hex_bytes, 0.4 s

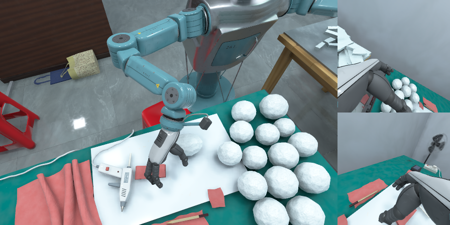R -10 541 160, 27 89 -36, -80 0 -60, 78, tips 15 0 124, 21 93 125, 5 93 125. L 504 314 438, -73 39 -57, -68 -30 67, 96, tips 15 12 123, 21 -106 124, 4 -106 125. Camera 677, -3 83 56, 100 3 0

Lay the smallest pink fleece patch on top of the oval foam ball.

9924F19AC6877E0AC42FF800800800800800800800800800800800800800800800000800800800800800800800800800
